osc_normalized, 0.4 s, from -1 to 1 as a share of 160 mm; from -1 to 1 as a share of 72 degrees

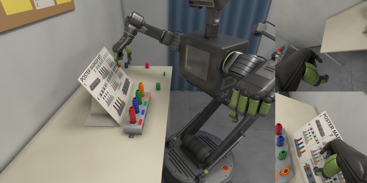R 409 -192 233, 0 -1 -100, 100 8 0, 28, tips 15 16 124, 15 75 125, 6 43 74, -10 41 66, -22 39 59. L 339 430 301, 0 0 -100, -100 9 0, 27, tips 15 -17 125, 15 -75 125, 6 -44 74, -10 -41 66, -21 -39 59. Base. Camera 700 627 599, -34 -78 -53, -89 44 -8

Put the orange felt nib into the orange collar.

[0.136, -0.512, 0.287, 0.000, 0.000, 0.000, 0.59, 0.000, 0.019, 0.000, 0.001, -0.036, -0.005, -0.001, 0.001, -0.008, 0.000, 0.000, 0.000, 0.000, 0.000, 0.000, 0.000, 0.000, 0.000, 0.000, 0.000, 0.000, 0.43, 0.000, 0.000, 0.000, 0.000, 0.000, 0.000, 0.000, 0.000, 0.000, 0.000, 0.000, 0.000, 0.000, 0.000, 0.000, 0.000, 0.000, 0.000]
